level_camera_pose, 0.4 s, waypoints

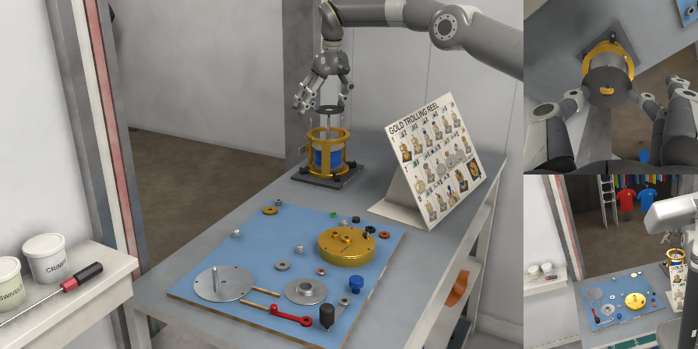R 190 472 1563, -5 99 9, -94 -1 -33, 65, tips 0 -49 175, 30 99 175, 0 40 178, -30 95 176. Base. Camera 1522, -2 41 91, 100 4 0
R547618641495599509406499467065t500500500i500500500m500500500r500500500 B500500500

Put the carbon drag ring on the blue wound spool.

R547624641495599509406499467051t500506499m500491499
